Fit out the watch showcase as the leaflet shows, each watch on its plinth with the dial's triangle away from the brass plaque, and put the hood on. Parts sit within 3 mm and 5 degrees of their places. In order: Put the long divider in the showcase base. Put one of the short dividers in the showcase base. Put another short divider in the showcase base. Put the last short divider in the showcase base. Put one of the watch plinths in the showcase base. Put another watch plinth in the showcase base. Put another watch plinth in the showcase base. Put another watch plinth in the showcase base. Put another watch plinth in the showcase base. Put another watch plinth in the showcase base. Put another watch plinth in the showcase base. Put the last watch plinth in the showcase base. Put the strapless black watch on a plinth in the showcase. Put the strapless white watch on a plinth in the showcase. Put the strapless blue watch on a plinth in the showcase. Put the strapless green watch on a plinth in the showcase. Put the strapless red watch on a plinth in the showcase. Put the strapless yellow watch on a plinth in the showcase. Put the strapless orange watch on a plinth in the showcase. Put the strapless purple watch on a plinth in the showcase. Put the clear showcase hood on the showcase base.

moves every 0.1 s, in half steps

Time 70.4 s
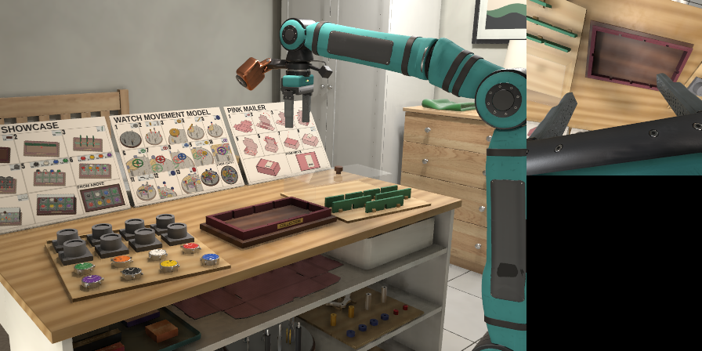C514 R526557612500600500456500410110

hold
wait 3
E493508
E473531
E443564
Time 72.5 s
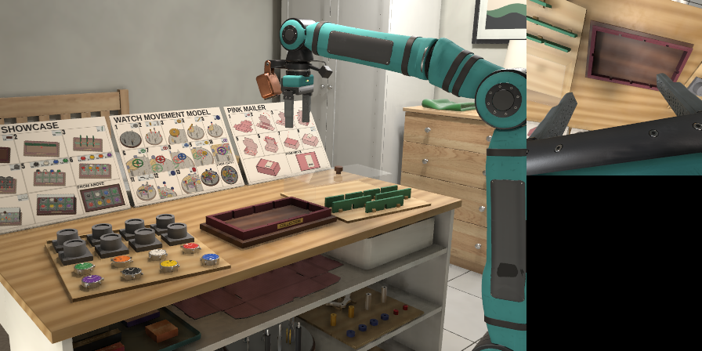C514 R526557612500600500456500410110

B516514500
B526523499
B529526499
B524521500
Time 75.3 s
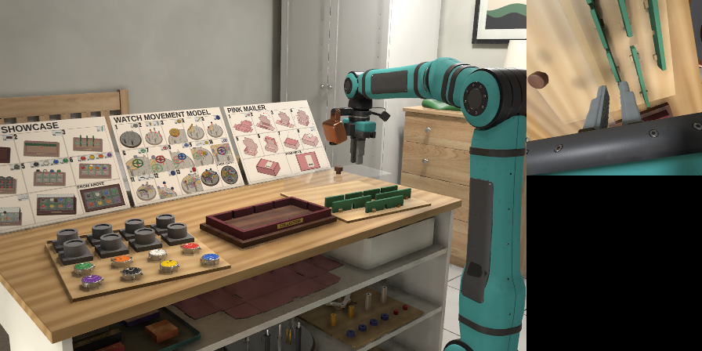C514 R577594654499600500545500411016

R544536529501482498500
R521516512
hold
hold
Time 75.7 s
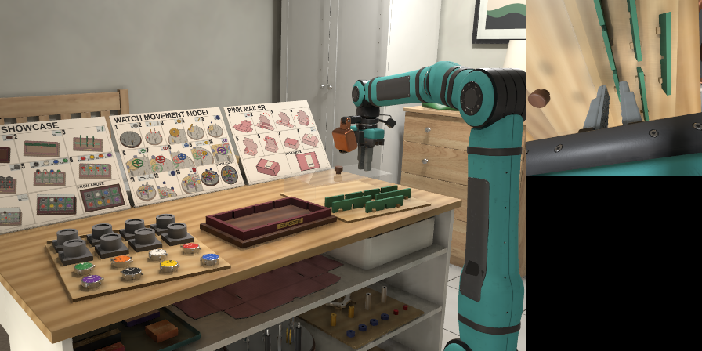C514 R582599658499600499552500415016

hold
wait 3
R500494496
hold
hold
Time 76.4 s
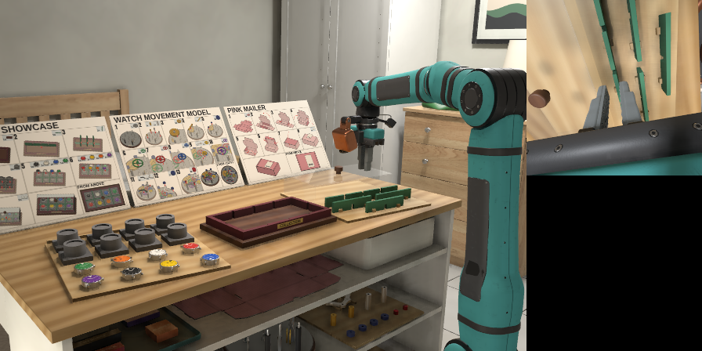C514 R582598658500600500552500415016

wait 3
R502498497
R500504496
R500512496
R499528497
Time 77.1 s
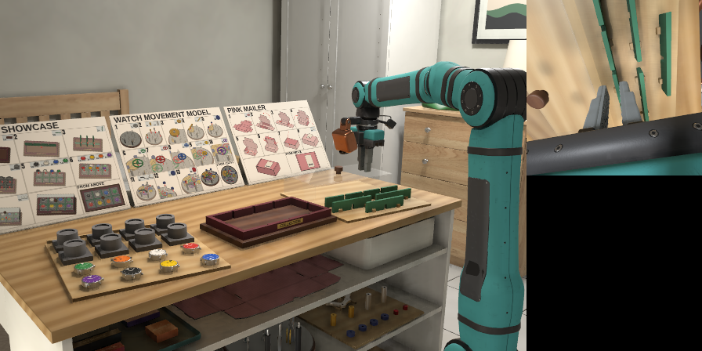C514 R582599658500600500552500415016

R501540498
R501552498
R501556498
R502558497
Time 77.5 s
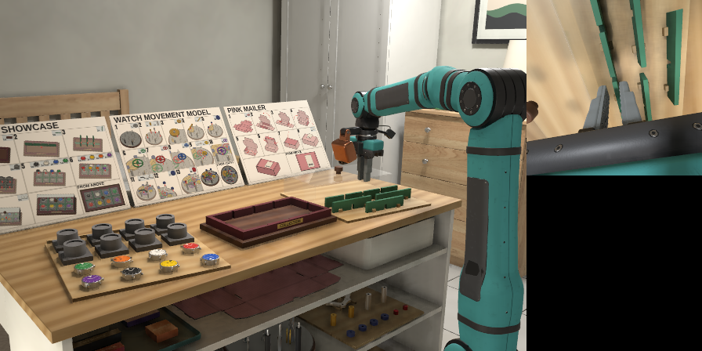C514 R582607658500600500552500415016

R502558497
R502556497
R499550497
R499536497
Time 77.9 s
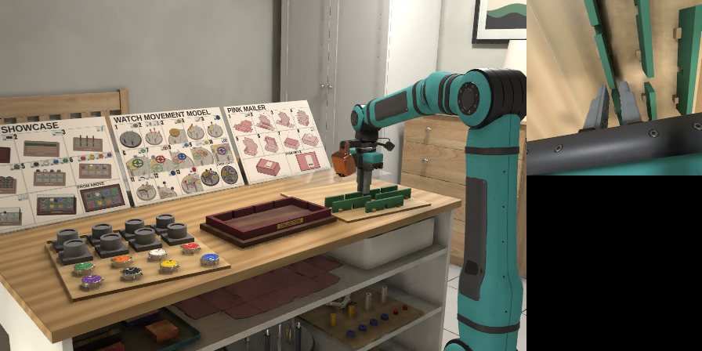C514 R582618658500600500552500415016

R499522497
hold
R501502498
hold
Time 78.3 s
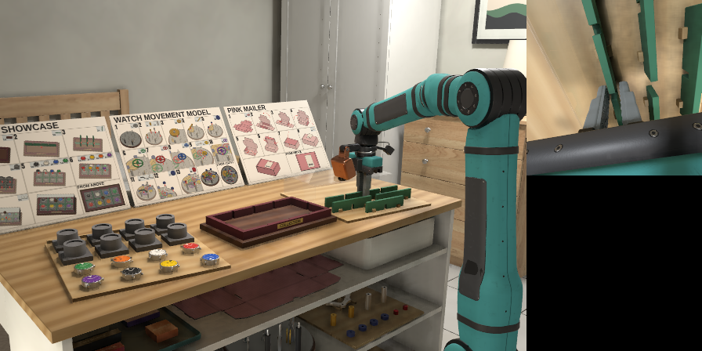C514 R582620658500600500552500415016

hold
hold
R501498498500500500484
hold
R502498497
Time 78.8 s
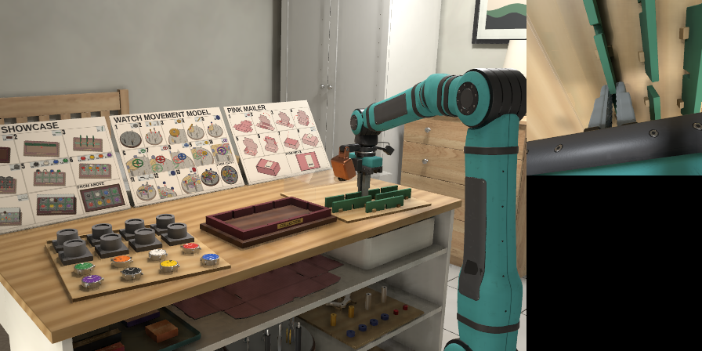C514 R582620658500600500552500415008

hold
R502496497
R502486497
R500472496
R499448495
R494430491
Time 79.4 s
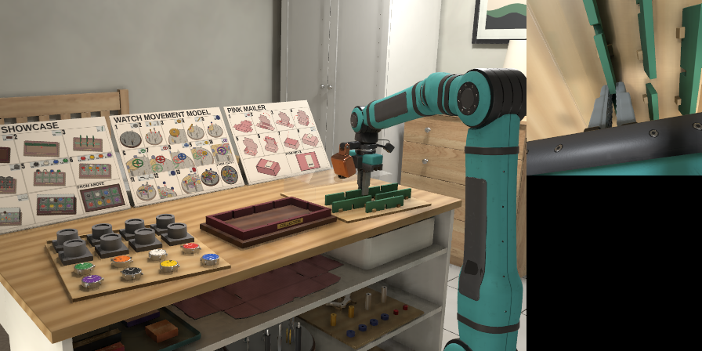C514 R582617658500600500552500415007

R476436478
R453456462500498500500
R421478441500496500500
R398490421500494500500
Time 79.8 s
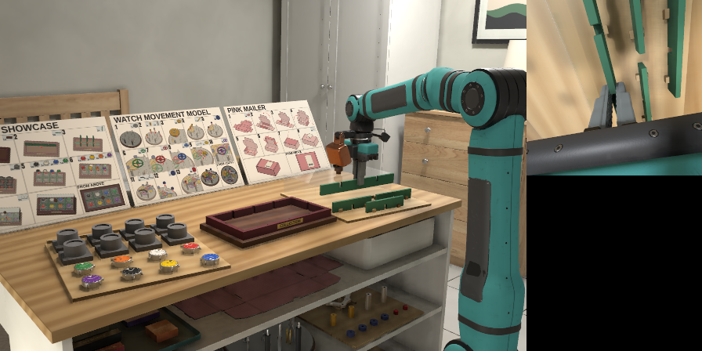C514 R576609653500600500553500415007

R381494407502492501500
R372496400
R369496396499492502500
R368498396499492502500
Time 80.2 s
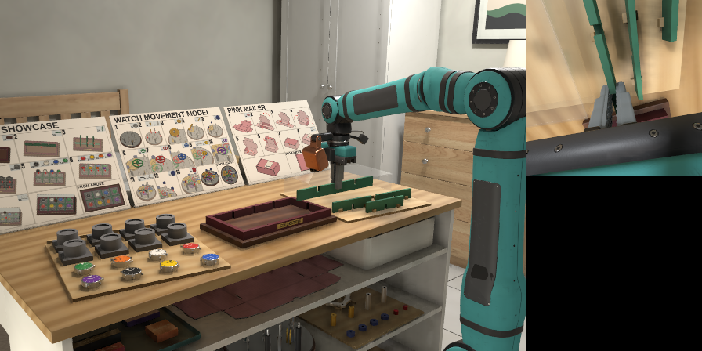C514 R558608640501600501556500417007

R367498396499492502500
R366498395499492502500
R366498395499494502500
R367498397499494502500
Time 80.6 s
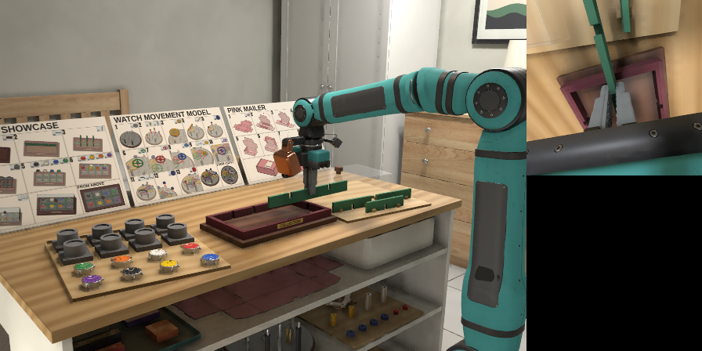C514 R534608622501600501559500420007

R370498399499494502500
R378498406499492502500
R399502421
R424506441
